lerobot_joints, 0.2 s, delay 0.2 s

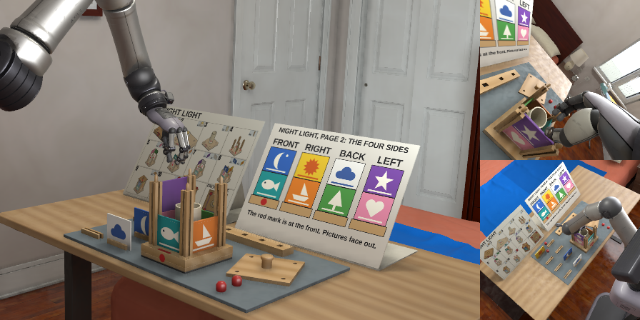R joints 143 8 7 111 -60 -62 147, 440 -255 226, 2 -5 -100, -18 -98 5, 21, tips 13 23 105, 20 56 106, 5 56 105, -8 33 55. Torso joints 823. Base. Camera -740 -1174 526, 83 52 -20, 54 -84 4
{"j1.pos": 143.3, "j2.pos": 7.9, "j3.pos": 7.3, "j4.pos": 110.6, "j5.pos": -59.9, "j6.pos": -61.8, "j7.pos": 146.7, "grip.pos": 26, "thumb_x.pos": 12.6, "thumb_y.pos": 22.9, "thumb_z.pos": 104.6, "index_x.pos": 19.6, "index_y.pos": 56.3, "index_z.pos": 105.7, "middle_x.pos": 4.9, "middle_y.pos": 55.9, "middle_z.pos": 105.1, "ring_x.pos": -8.1, "ring_y.pos": 33.5, "ring_z.pos": 54.8, "t1.pos": 823.4, "forward.pos": 0.0, "left.pos": 0.0, "turn_left.pos": 0.0}

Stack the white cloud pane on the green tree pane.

{"j1.pos": 143.4, "j2.pos": 8.0, "j3.pos": 7.3, "j4.pos": 110.7, "j5.pos": -59.9, "j6.pos": -61.8, "j7.pos": 146.6, "grip.pos": 26, "thumb_x.pos": 12.7, "thumb_y.pos": 22.0, "thumb_z.pos": 104.6, "index_x.pos": 19.6, "index_y.pos": 56.4, "index_z.pos": 105.7, "middle_x.pos": 5.7, "middle_y.pos": 55.8, "middle_z.pos": 105.1, "ring_x.pos": -8.1, "ring_y.pos": 33.6, "ring_z.pos": 54.6, "t1.pos": 823.4, "forward.pos": -2.2, "left.pos": -2.2, "turn_left.pos": 0.6}
